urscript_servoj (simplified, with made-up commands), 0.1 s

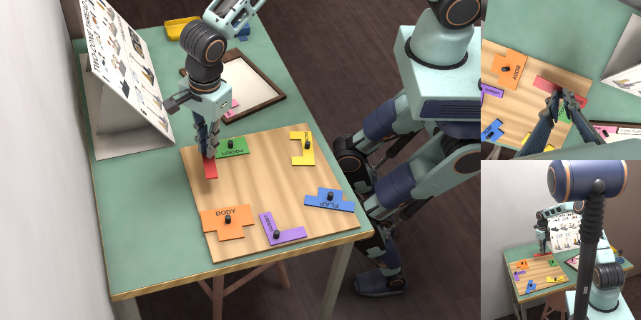R joints -5 52 34 75 -30 61 -10, 576 257 88, 0 1 -100, 80 -60 0, 11. Torso joints 338. Base. Camera 507 1073 980, 0 -66 -75, -100 -1 1
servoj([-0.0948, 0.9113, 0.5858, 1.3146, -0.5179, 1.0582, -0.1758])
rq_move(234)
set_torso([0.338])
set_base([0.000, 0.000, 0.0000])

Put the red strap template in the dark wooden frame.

servoj([-0.0223, 0.8060, 0.5462, 1.4882, -0.4609, 0.9768, -0.0157])
rq_move(255)
